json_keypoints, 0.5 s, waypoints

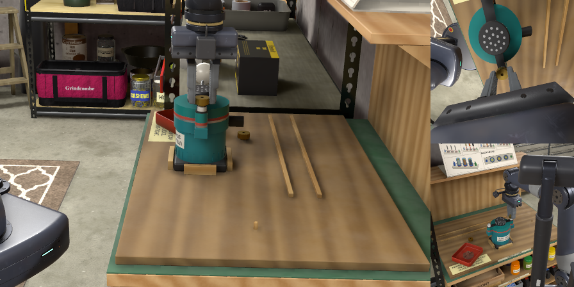R 390 274 169, 0 0 -100, 78 63 0, 25. Camera 1040 -715 525, -50 79 -35, 84 54 3
{"arm": {"points": [390.5, 274.0, 289.3, 372.6, 259.5, 169.4, 407.4, 287.7, 169.2]}}

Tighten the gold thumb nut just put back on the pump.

{"arm": {"points": [390.7, 274.2, 288.8, 373.0, 281.1, 168.9, 406.4, 266.2, 168.7]}}
